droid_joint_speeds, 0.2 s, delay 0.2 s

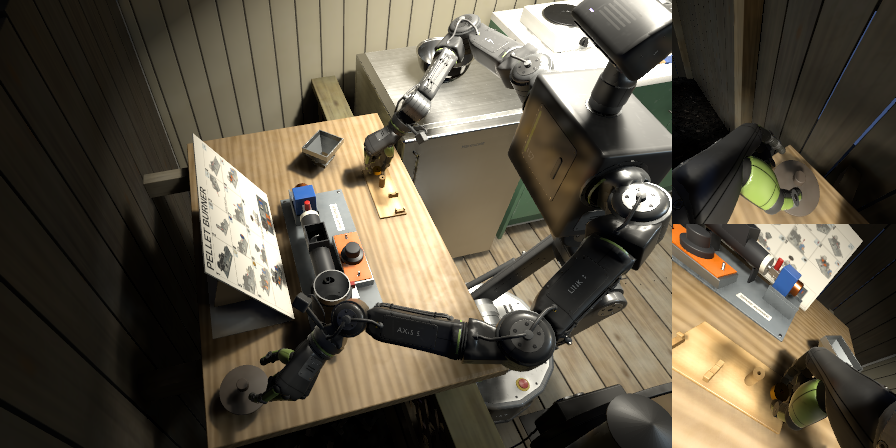R joints 54 80 -79 129 37 -52 60, 396 -298 33, -1 0 -100, 99 10 -1, 11, tips 15 29 124, 15 65 125, 7 44 70, -10 40 61, -21 40 55. L joints 69 35 -74 60 20 -53 134, 756 325 110, 72 -26 -65, -33 -94 1, 35, tips 15 -12 124, 15 -81 125, 6 -44 74, -10 -40 66, -21 -39 60. Torso joints 465. Base. Camera 651 668 970, -8 -63 -77, -99 14 0

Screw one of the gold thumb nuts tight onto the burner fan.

[0.70, -0.32, -0.07, 0.17, 0.42, -0.65, 0.09, 1.00, 0.000, 0.000, 0.000, 0.000, 0.000, 0.000, 0.000, 0.000, -0.009, 0.000, 0.005, -0.008, -0.002, 0.003, -0.006, 0.00, 0.00, 0.00, 0.00, 0.00, 0.00, -0.01, 0.64, 0.000, 0.000, 0.000, 0.000, 0.000, 0.000, 0.000, 0.000, 0.000, 0.000, 0.000, 0.000, 0.000, 0.000, 0.000, -0.003, 0.000, 0.000, 0.00]
